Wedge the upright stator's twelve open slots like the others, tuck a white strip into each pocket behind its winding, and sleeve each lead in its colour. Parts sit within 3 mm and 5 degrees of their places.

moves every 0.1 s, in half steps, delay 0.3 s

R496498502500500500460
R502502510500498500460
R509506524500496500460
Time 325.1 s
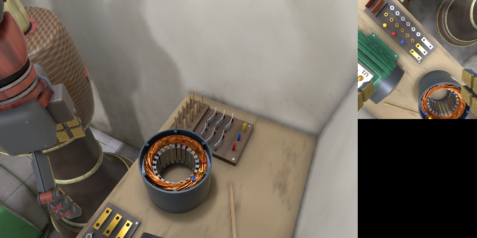C549 R454587297500600499471501596132e408441355

R520518551500490500500
R533528577500484500460
R542538602500480500460
R548540608500480498460
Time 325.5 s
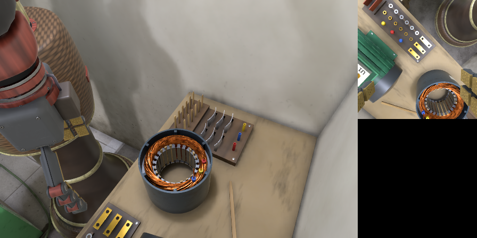C549 R457589304500600499466501594120e409441357

R548540610500480498460
R548540608502478498460
R548540610502478498460
R548542610502478498460
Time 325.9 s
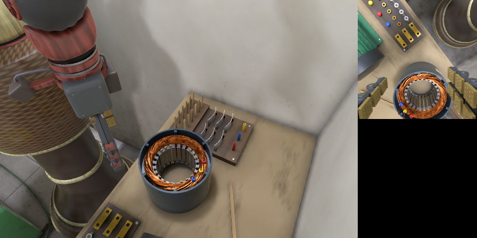C549 R466597322500600499455501589089e416442363

R550540610502478498460
R550540610502478498460
R550542610502478498461
R550542610502478498500
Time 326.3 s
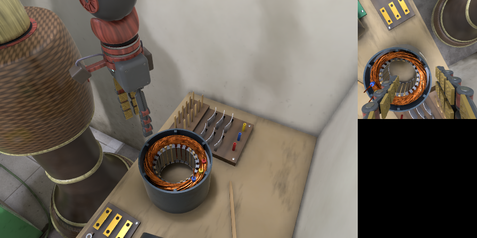C549 R478606347500600499441501580047e426446371

R550542610502478498500
R550540610502478498500
R550540610502478498500
R550540610502478500500
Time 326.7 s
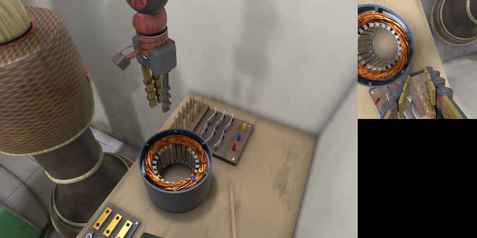C549 R487614366500600499430501572016e437452381

R552542610502478498500
R552542610502478498500
R548546604502480498500
R544554594502482498500
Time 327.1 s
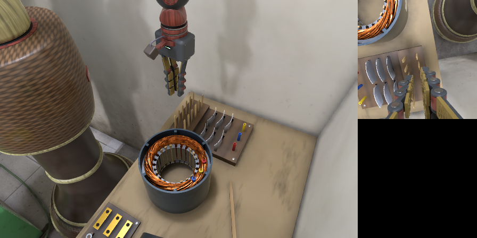C549 R497623388499600499420500560013e447459393

R531558567502486498500
R515552535
R504532508
R500512500
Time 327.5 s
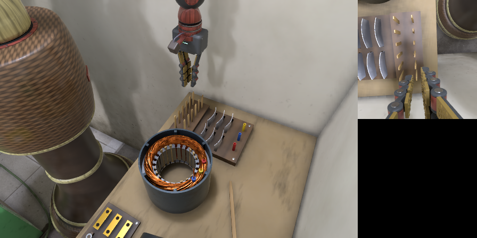C549 R506633407499600499413500550013e456469404

R500500498
hold
hold
hold
